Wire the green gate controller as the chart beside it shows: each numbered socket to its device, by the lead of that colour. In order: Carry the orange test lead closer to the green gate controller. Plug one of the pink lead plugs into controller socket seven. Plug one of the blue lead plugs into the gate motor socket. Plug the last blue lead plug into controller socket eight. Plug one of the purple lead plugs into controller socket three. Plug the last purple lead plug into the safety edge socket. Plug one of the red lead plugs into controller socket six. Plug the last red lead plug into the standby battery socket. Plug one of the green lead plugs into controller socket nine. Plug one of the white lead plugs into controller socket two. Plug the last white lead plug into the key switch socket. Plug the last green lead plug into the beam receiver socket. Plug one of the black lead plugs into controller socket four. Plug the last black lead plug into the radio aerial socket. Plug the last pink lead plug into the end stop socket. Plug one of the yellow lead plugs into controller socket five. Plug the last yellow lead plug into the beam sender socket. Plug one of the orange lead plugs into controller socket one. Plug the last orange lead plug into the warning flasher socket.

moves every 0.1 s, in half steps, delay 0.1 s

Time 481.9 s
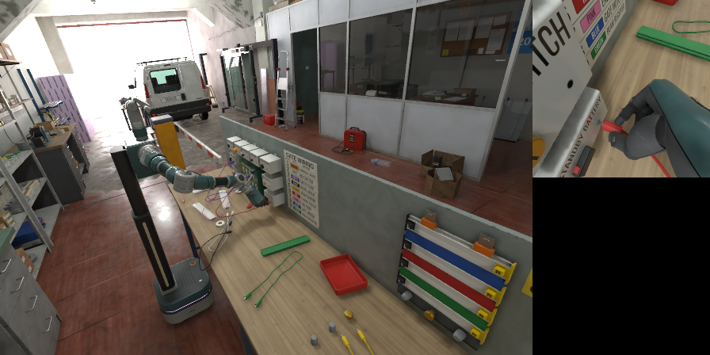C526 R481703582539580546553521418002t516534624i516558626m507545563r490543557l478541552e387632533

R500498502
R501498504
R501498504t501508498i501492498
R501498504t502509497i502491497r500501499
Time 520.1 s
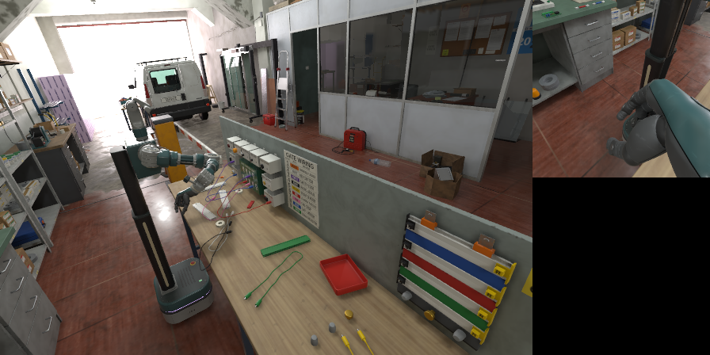C526 R375674531470582452415500553016t515525624i515568626m506544574r490540566l479539560e401644621

R594570546
R587564543498498498500e498488513
R578558537498498498500e505482503
R560542528497498496500
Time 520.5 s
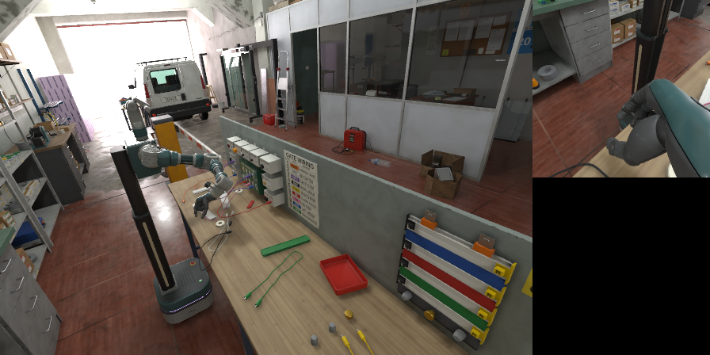C526 R395689540471581450414501551016t515525624i515568626m506544574r490540566l479539560e398646626

R538528520
R516514509
R503504504
hold
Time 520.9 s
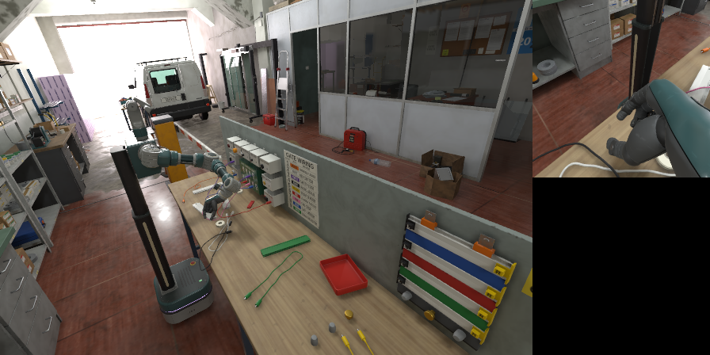C526 R402694543472581449414502551016t515525624i515568626m506544574r490540566l479539560e398645626

hold
hold
R498498498
R497498496
hold
